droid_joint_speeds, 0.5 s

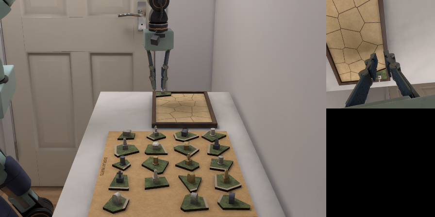R joints -37 46 -30 87 26 54 90, 568 161 92, 1 0 -100, -100 2 -1, 20. Torso joints 366. Base. Camera 331 -1270 553, 16 92 -36, 99 -17 1

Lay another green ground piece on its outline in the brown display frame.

[0.46, -0.33, 0.11, 0.56, -0.15, -0.31, -1.09, 0.86, 0.000, 0.000, 0.000, 0.000]
